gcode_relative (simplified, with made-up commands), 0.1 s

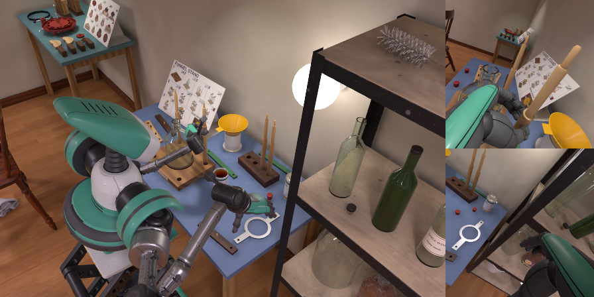R 297 -360 1123, 0 0 -100, 100 -1 0, 96, tips 15 -12 123, 21 106 124, 4 106 125, -13 107 122, -28 104 102. L 550 236 969, 83 22 -52, 26 -97 0, 16, tips 14 -32 124, 23 -62 125, 7 -62 125, -10 -42 56, -22 -42 51. Base. Camera -221 -877 2045, 47 59 -66, 79 -62 1

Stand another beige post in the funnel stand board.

T2 G91 G1 X-0.6 Y-1.5 Z-1.6 A0.0 B0.0 C0.0 S0.5
